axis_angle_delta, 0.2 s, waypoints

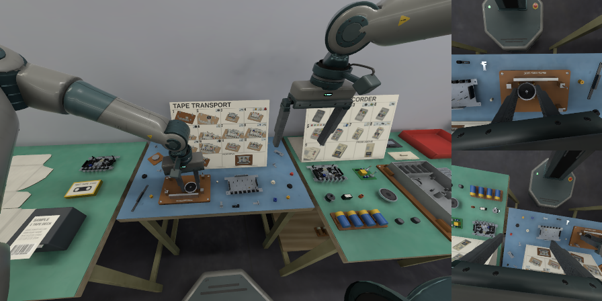R 459 -248 267, 0 0 -100, 0 100 0, 128. L 474 110 36, 0 1 -100, -13 99 1, 48. Base. Camera 137 -7 559, 71 -5 -70, -7 -100 0

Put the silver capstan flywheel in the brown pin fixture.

right position: 0.0 0.4 -0.4; rotation: -0.47 -0.88 -0.06 0.1
left position: 0.0 0.0 0.5; rotation: -1.00 0.06 -0.07 0.6; gripper: 5.3
base: -0.1 -0.1 0.0
